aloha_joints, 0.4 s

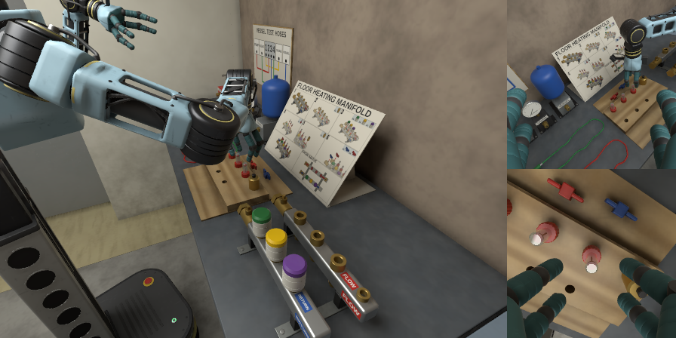R joints 52 43 -59 96 63 -95 124, 485 -214 115, 0 0 -100, 17 -98 0, 50, tips 19 -33 131, 19 33 131, -19 33 131, -19 -33 131. L joints 25 40 14 143 -93 89 -102, 398 155 449, 54 -72 -44, -84 -49 -24, 112, tips 19 66 131, 19 -66 131, -19 -66 131, -19 66 131. Torso joints 764. Base. Camera 24 -773 514, 56 63 -54, 73 -68 -4
[0.443, 0.695, 0.252, 2.488, -1.630, 1.552, -1.784, 1.00, 0.019, 0.066, 0.131, 0.019, -0.066, 0.131, -0.019, -0.066, 0.131, -0.019, 0.066, 0.131, 0.902, 0.754, -1.036, 1.667, 1.108, -1.652, 2.160, 0.44, 0.019, -0.033, 0.131, 0.019, 0.033, 0.131, -0.019, 0.033, 0.131, -0.019, -0.033, 0.131, 0.764, 0.000, 0.000, 0.000]

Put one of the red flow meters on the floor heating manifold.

[0.443, 0.695, 0.251, 2.487, -1.630, 1.552, -1.784, 1.00, 0.019, 0.066, 0.131, 0.019, -0.066, 0.131, -0.019, -0.066, 0.131, -0.019, 0.066, 0.131, 0.841, 0.730, -1.068, 1.603, 1.052, -1.562, 2.135, 0.22, 0.019, -0.019, 0.130, 0.019, 0.017, 0.130, -0.019, 0.017, 0.130, -0.019, -0.017, 0.130, 0.764, 0.000, 0.000, 0.000]
